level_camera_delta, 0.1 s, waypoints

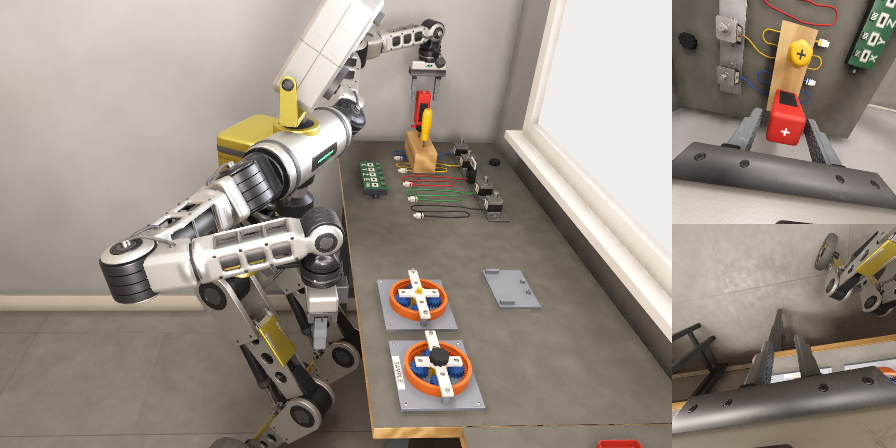R -4 656 734, 0 100 0, -11 0 99, 30. L 310 562 1784, 0 100 0, -100 0 -5, 60. Base. Camera 773, 2 51 86, 100 -4 0

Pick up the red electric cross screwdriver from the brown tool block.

R500500500 L499548499500500500500 B500500500
